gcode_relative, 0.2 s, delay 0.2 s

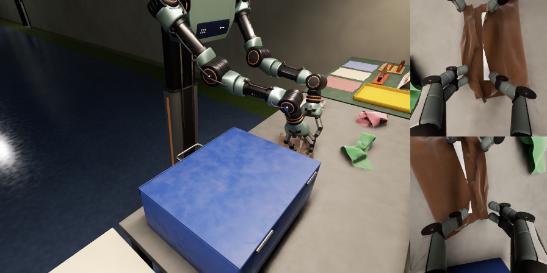R 647 -50 889, 24 30 -92, 95 14 29, 36, tips 0 -28 146, 12 26 147, -12 26 147. L 621 74 885, 15 -30 -94, -98 -15 -11, 36, tips 0 27 145, 12 -26 146, -12 -26 147. Base. Camera 880 -918 1458, -56 64 -54, 75 66 0

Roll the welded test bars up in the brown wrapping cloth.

T1 G91 G1 X0.9 Y0.4 Z-4.8 A0.0 B0.0 C0.0 S36.0
T2 G91 G1 X-0.5 Y-0.3 Z-5.6 A-0.2 B-0.1 C-0.3 S36.0
